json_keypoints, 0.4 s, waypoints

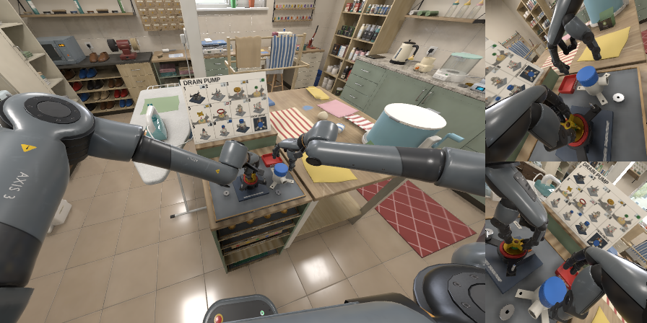R 587 -233 133, 0 1 -100, 90 44 0, 72, tips 17 3 124, 28 91 125, 6 91 125, -13 40 67. L 560 -93 102, 0 0 -100, -84 54 0, 18, tips 17 -28 123, 25 -61 124, 6 -63 124, -13 -40 63. Base. Head -6 46. Camera 131 -9 619, 70 -8 -71, -11 -99 0
{"right": {"points": [586.9, -233.8, 253.1, 546.0, -253.3, 132.9, 628.5, -212.9, 133.3], "thumb": [17.1, 2.5, 123.8], "index": [27.6, 90.6, 125.0], "middle": [5.6, 91.2, 125.0], "ring": [-13.1, 40.0, 66.8]}, "left": {"points": [559.9, -92.9, 222.1, 544.5, -82.4, 102.1, 576.1, -102.9, 102.1], "thumb": [16.8, -27.6, 122.9], "index": [24.8, -61.0, 124.5], "middle": [5.6, -62.6, 124.4], "ring": [-13.2, -40.2, 62.8]}, "base": [0.0, 0.0, 0.000], "head": [-0.111, 0.794]}

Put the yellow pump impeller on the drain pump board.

{"right": {"points": [586.9, -233.8, 253.1, 545.8, -253.3, 132.9, 628.5, -212.8, 133.3], "thumb": [17.0, 2.9, 123.9], "index": [27.8, 91.6, 125.0], "ring": [-13.1, 40.0, 66.9]}, "left": {"points": [559.9, -93.0, 224.9, 550.7, -86.5, 104.9, 570.1, -99.0, 105.0], "thumb": [17.8, -39.1, 120.0], "index": [23.9, -55.2, 122.5], "middle": [5.6, -57.2, 122.1], "ring": [-13.2, -40.2, 59.3]}, "head": [-0.113, 0.794]}
